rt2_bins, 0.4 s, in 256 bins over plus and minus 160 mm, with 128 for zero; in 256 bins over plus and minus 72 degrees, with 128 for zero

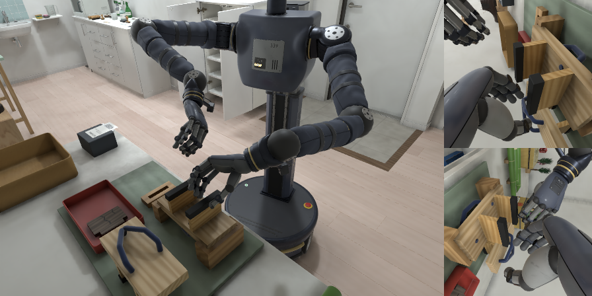R 623 -47 211, 76 -23 -60, 29 96 0, 37, tips 15 21 124, 21 73 125, 3 73 125, -12 73 122, -28 76 109. L 735 107 179, 79 -23 -57, 28 96 0, 34, tips 15 -22 125, 21 -71 126, 4 -72 125, -13 -82 122, -28 -84 110. Base. Camera 1143 418 661, -70 -44 -55, -50 86 -5

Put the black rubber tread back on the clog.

0 128 128 128 128 128 128 154 128 128 128 128 128 128 128 128 128 128 128 128 128 128 128 130 136 115 128 128 128 157 128 128 128 128 128 128 128 128 128 128 134 128 128 133 128 128 128 128
